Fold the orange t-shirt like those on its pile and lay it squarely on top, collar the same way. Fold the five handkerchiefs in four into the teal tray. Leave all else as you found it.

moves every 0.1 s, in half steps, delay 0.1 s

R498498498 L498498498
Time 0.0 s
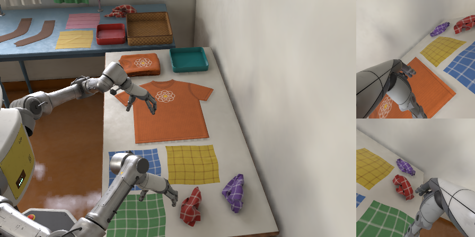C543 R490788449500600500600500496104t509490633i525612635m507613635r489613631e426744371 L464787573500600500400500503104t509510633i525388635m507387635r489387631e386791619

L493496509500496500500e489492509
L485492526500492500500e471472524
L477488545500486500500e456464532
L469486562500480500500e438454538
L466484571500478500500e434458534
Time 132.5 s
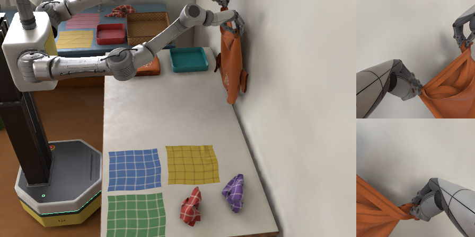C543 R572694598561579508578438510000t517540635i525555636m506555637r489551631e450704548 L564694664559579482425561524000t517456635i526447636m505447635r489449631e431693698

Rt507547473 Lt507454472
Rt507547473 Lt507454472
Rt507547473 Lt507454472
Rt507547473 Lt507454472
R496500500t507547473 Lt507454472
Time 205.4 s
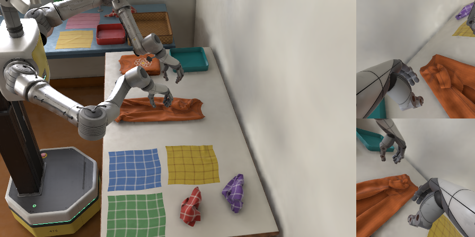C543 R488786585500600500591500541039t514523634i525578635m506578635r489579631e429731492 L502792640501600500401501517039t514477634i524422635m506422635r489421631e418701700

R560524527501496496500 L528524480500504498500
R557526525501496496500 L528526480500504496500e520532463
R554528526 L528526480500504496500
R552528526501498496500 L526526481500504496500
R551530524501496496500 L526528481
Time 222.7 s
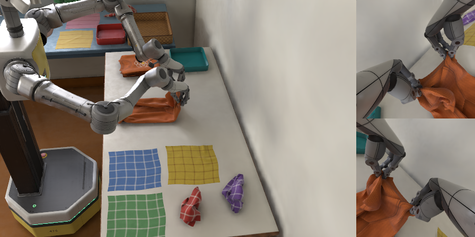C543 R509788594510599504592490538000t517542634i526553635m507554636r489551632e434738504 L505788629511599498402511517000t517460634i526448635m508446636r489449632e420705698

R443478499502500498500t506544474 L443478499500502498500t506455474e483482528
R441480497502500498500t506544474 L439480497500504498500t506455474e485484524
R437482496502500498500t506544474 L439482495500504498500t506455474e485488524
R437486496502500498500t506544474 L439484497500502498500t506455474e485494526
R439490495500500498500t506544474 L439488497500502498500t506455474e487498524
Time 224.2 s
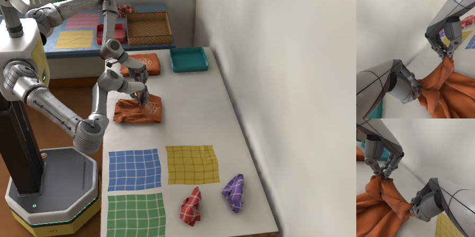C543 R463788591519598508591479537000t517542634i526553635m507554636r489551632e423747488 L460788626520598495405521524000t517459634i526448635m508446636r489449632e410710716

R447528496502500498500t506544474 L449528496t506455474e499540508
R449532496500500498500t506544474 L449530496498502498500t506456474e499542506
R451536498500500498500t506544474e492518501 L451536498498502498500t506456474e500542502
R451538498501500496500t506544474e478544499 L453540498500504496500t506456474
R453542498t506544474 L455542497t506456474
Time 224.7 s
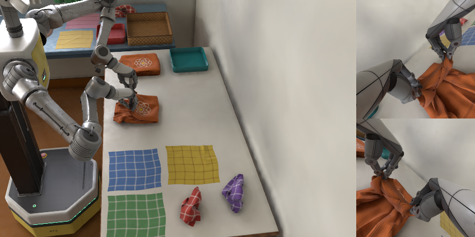C543 R449796590522597509590476537000t517542634i526553635m507554636r489551632e418755487 L446796625523597493406524526000t517459634i526447635m508446636r489449632e410720718

R455542495500500498500t506544474 L455542497500502498500t506456474
R457542497t506544474 L457542497500502498500t506456474
R462542499502500498500t506544474 L464542498500502498500t506456474e496548499
R469536498t506544474 L472534499t506456474e498534496
R480524498t506544474 L480524498t506456474e498524498
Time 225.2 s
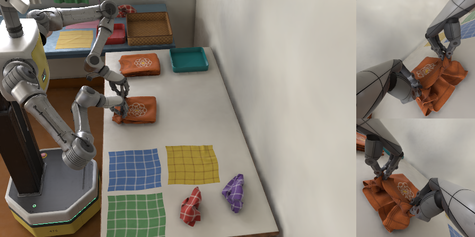C543 R438808589525596510589473537000t517542634i526553635m507554636r489551632e410770486 L435808625526596492408527528000t517459634i526447635m508446636r489449632e409735717

R490512499t506544474 Lt506456474e498512500
Rt506544474 L496502500t506456474
Rt506544474 Lt506456474
R498498500t506544474 Lt506456474
Rt506544474 Lt506456474
Rt506544474 Lt506456474
Rt506544474 L502500500t506456474
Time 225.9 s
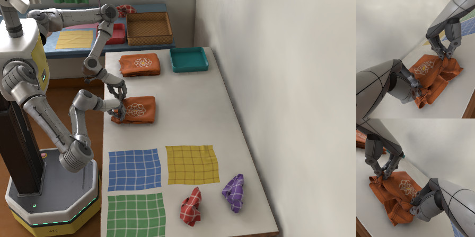C543 R435811589525596510589473536000t517542634i526553635m507554636r489551632e408772486 L433811624525596492408527528000t517459634i526447635m508446636r489449632e409738717

Rt506544474 L504502500t506456474
Rt506544474 Lt506456474
Rt506544474 L498500500498500498500t506456474
Rt506544474 Lt506456474
Rt506544474 L498498500t506456474
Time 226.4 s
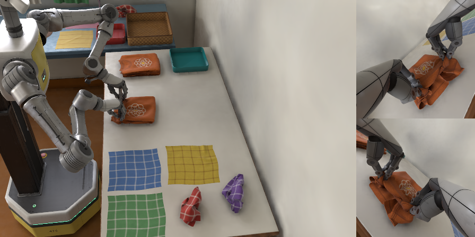C543 R435811589525596510589473536000t517542634i526553635m507554636r489551632e408772486 L434811624526596492408527528000t517459634i526447635m508446636r489449632e408738717

Rt506544475 Lt506456475
Rt504534482i494482490m499492494r500505500 Lt504465483i494518491m498509494r500495501
Rt500508496i498503499m500508499r500512500 Lt500491495i499495500m499492498r500488500
Rt497484501i499522501m500521501r500523500 Lt497515500i501477501m499480499r500477501
Rt496478501i500523501m499518500r500526501 Lt497521501i501475500r500475501
Rt496475502i499523499m499520500r500517500 Lt496525502i499476498m500480500r500485499
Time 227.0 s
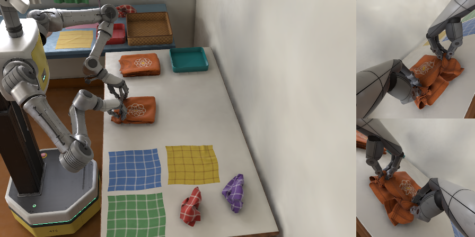C543 R435811589525596510589473536002t517543632i525560636m507562635r489563632e408772486 L434811624526596491408527528003t517458632i526440636m507437635r489437632e408739717

Rt498489500i500510499m500509499 Lt498511501i498490499m500490501r500493499
Rt500498500i500502499r500501499 Lt500502500i499498500m500496500r500498499
Lt500498500
Li500502500m500501500
Lt500499500i500501500
hold
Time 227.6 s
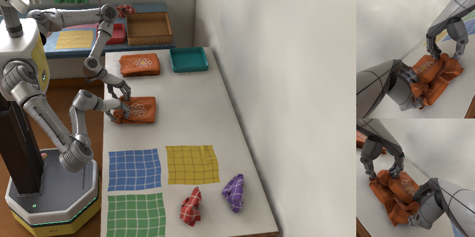C543 R435811589525596510589473536041t514522634i525579635m507580635r489580631e408772486 L434811624526596491408527528041t514478634i525421635m506421635r489420632e408739717

hold
R492498501498498502500 L492498501502502504500
R484498500497496506500 L486498500503504506500e506482497
R480496500495496509500 L484496500503504508500
R480496502495494509500 L482496500503502510500
R477492523497490506500e456576521 L484496500503502508500
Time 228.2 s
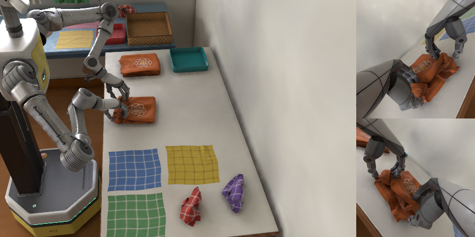C543 R432811589519598508589480540041t514522634i525579635m507580635r489580631e409771487 L430811624520598493407521531041t514478634i525421635m506421635r489420632e409735717

R480492521499492506500e377664545 L486496500503502508500
R487496494497498506500e327686566 L484496500503502508500
R490500483495500505500e317666605 L482496498503504508500
R486504486495498505500e323640647 L482498498503504508500
R485504490495496505500e345600668 L482498500503504508500
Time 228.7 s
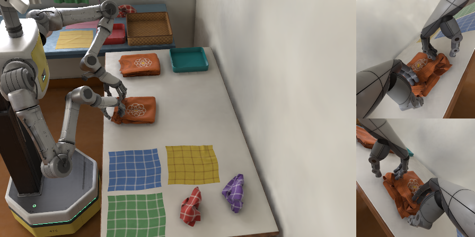C543 R428810590512599507588486545041t514522634i525579635m507580635r489580631e378806501 L426811624514599495407515533041t514478634i525421635m506421635r489420632e410733717

R485502492493496505500e386560657 L482498500503504508500
R485500494493496505500e424530636 L482498498503504510500
R485500496495494507500e446514619 L481498496503504510500
R485500496495492507500e462504603 L479498496503504508500
R487498496495494505500e477500577 L482498498503504506500
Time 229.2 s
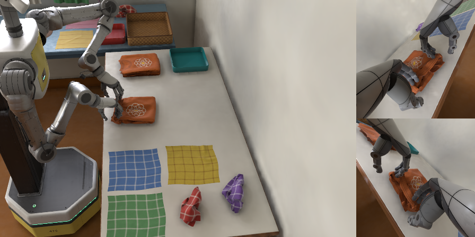C543 R424811588505600504586494551041t514522634i525579635m507580635r489580631e349822540 L421811624506600497407506537041t514478634i525421635m506421635r489420632e411730716

R492498497496498502500e491498539 L490498499502502504500
hold
hold
hold
hold
hold
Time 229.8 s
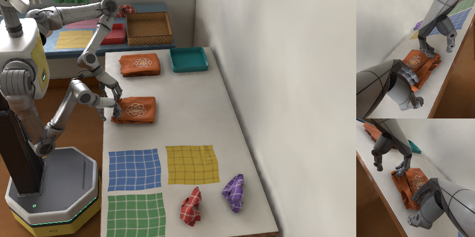C543 R423810588503600502585496553041t514522634i525579635m507580635r489580631e345822550 L420810624503600499408504538041t514478634i525421635m506421635r489420632e411728715

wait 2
B497500500
B487500500
B475500500
R492496497 B471500500
B477500500
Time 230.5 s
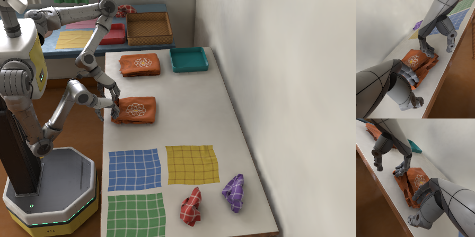C543 R418811587503600502585497553041t514522634i525579635m507580635r489580631e340822549 L415811623503600498408503538041t514478634i525421635m506421635r489420632e406728714

hold
hold
hold
hold
hold
